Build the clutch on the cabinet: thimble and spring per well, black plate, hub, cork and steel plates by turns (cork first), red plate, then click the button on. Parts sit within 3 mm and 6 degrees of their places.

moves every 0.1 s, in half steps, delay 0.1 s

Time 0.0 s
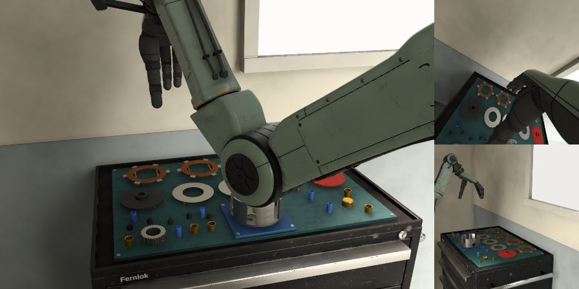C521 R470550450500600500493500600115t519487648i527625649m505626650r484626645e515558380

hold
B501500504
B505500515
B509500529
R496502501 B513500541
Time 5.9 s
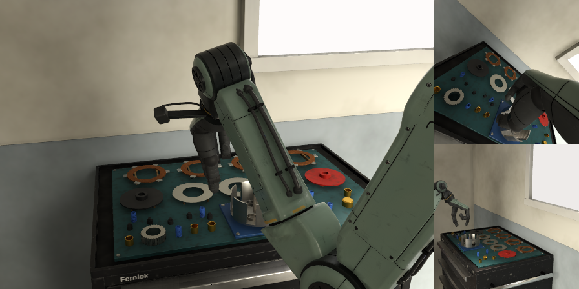C521 R495590432512599501485501599021t519528649i520585650m508552589r487548580e540591358

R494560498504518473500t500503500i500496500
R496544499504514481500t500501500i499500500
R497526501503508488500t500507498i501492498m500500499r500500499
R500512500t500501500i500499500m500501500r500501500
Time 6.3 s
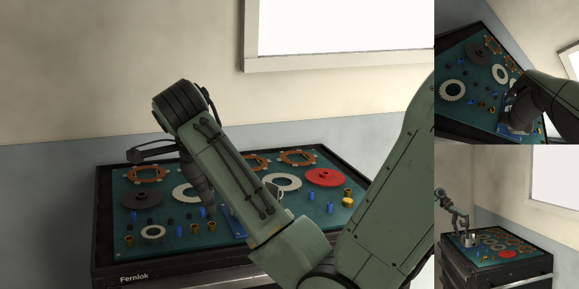C521 R495601432529596501497500600016t520531649i520581650m508552589r487548580e538592355

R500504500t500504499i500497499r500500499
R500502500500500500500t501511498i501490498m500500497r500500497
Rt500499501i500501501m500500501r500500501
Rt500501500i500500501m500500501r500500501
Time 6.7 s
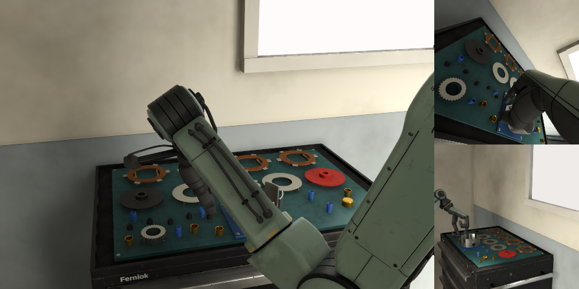C521 R495602432531595501497500600004t520540647i521573648m508553588r487548578e538592354

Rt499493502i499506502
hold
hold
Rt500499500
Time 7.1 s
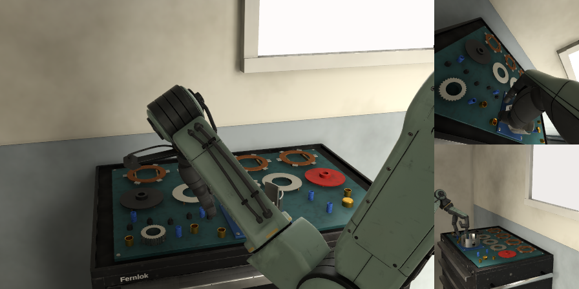C521 R495602432531595501497500600013t519534649i521578650m508553589r487548580e538592354

hold
R501500498
R507500493500494500500
R512500486500486500500
R517500478500478500500
R521502473500476500500
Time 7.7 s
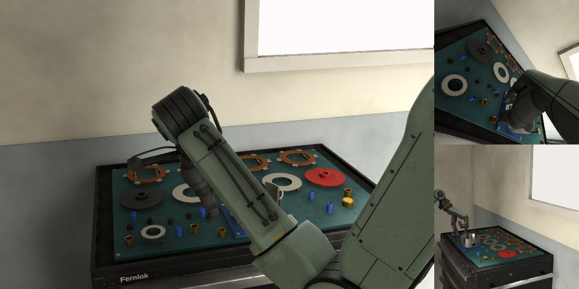C521 R496602430531595503492500600013t519534649i521578650m508553589r487548580e540593352

R517502478500480500500
R511500488500486500500
R503500495
R501502498
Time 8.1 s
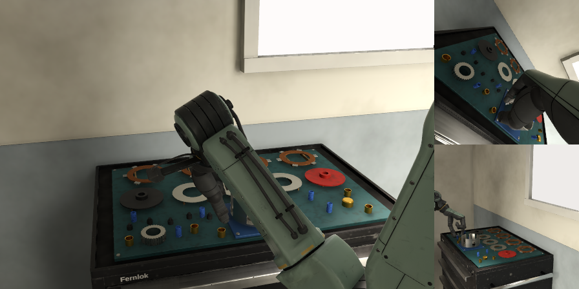C521 R499602426530595508477499597013t519534649i521578650m508553589r487548580e547595347

hold
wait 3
R500500500
hold
hold
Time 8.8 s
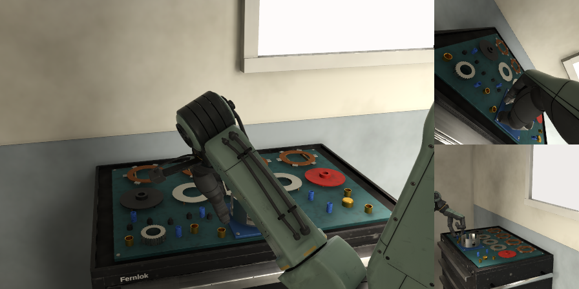C521 R499603426530595507477500597013t519534649i521578650m508553589r487548580e547595347

R501514498
R503530499498500499500
R503540499
R501542498
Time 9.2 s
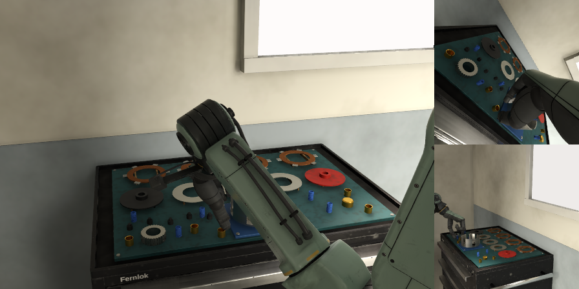C521 R500607426530595507477500597013t519534649i521578650m508553589r487548580e549595345

R501532498
R500516500
R500508500
hold
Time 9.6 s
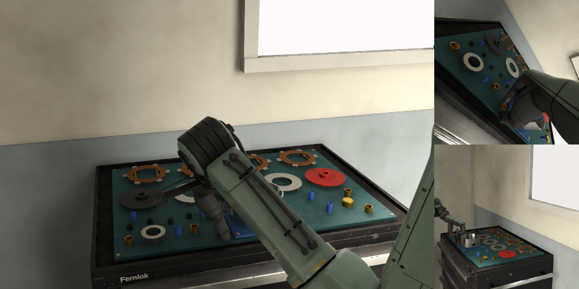C521 R500613426530595507477501597013t519534649i521578650m508553589r487548580e551596343

hold
Rt500502500i500497500
Rt500506500i500494500
Ri501493500
Rt500505500i501493500
Rt500505500i501493500
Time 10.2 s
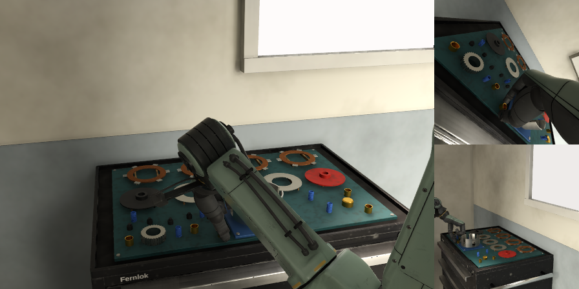C521 R500613426530595507477500597006t519538649i521574651m508553589r487548580e552596343

Rt500505500i501493500
Rt501503499i501495498
Rt501505498i501493497m500500497r500500497
Rm500500496r500500496
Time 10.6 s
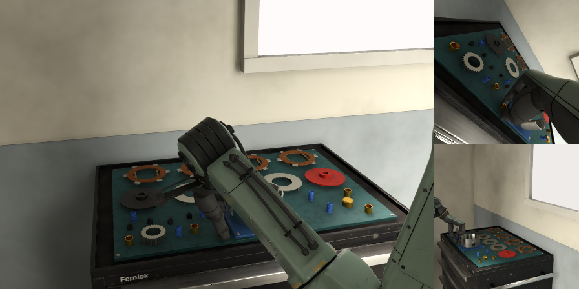C521 R500613426530595507477500597003t519540649i521571652m508553589r487548580e552596343

Rt501504499i501496499
Rm500500496r500500497
Rm500500496r500501497
hold
